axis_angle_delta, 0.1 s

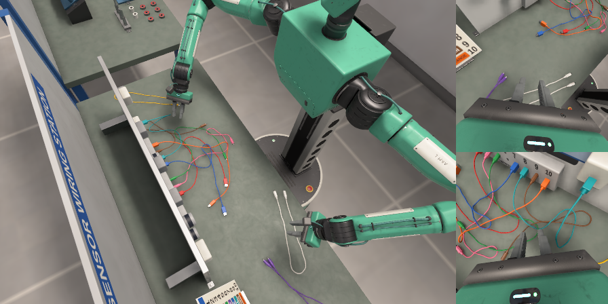R 537 -302 109, 40 37 -84, 69 -73 0, 25. L 396 416 184, 36 -45 -81, -78 -63 0, 28. Base. Camera 754 497 1216, -26 -40 -88, -87 49 3

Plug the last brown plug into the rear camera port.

right position: -3.4 1.5 -1.8; rotation: -0.04 0.04 1.00 17.6
left position: 0.0 0.0 0.0
base: 0.0 0.0 0.0
